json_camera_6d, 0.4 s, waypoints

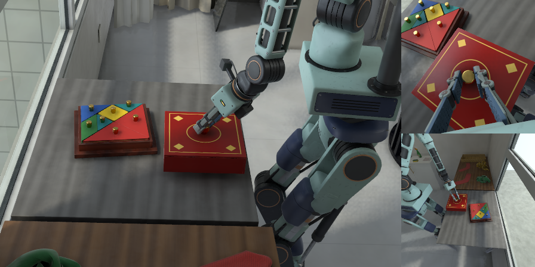R 13 -25 1529, -47 43 77, 68 -38 63, 27. Camera 943, 7 -83 -56
{"arm": {"position": [0.013, -0.025, 1.529], "rotation": [-0.563, -0.819, 0.111, 0.678, -0.381, 0.629], "gripper": 0.027}}

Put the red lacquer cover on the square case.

{"arm": {"position": [-0.038, -0.080, 1.518], "rotation": [-0.596, -0.800, 0.075, 0.634, -0.411, 0.656], "gripper": 0.000}}
